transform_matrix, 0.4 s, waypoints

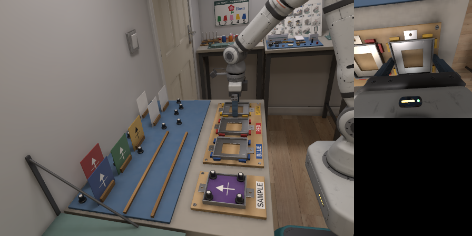R 414 -243 26, 0 0 -100, -5 -100 0, 104. Base. Camera 403 676 506, 25 -84 -48, -97 -21 -13
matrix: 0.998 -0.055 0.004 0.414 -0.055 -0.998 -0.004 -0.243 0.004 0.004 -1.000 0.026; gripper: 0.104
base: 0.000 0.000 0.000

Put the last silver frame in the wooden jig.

matrix: 0.998 -0.055 0.002 0.415 -0.055 -0.998 0.005 -0.243 0.002 -0.005 -1.000 0.027; gripper: 0.110
